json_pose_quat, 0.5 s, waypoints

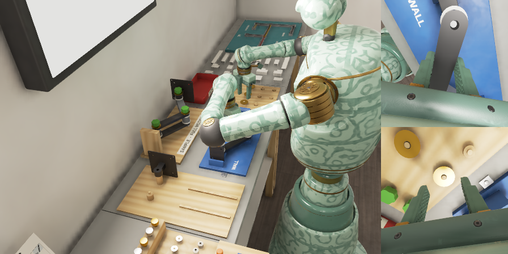R 444 -290 57, 1 0 -100, -87 50 0, 51. L 389 76 104, -10 7 -99, 86 -50 -12, 32. Base. Camera -27 1202 1018, 38 -71 -59, -91 -41 -8
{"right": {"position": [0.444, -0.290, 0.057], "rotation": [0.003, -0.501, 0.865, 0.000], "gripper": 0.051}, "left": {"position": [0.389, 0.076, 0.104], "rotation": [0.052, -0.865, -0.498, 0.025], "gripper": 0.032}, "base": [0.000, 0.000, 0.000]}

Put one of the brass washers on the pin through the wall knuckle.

{"right": {"position": [0.445, -0.291, 0.024]}, "left": {"position": [0.388, 0.077, 0.092], "rotation": [0.027, -0.867, -0.498, 0.015], "gripper": 0.021}}
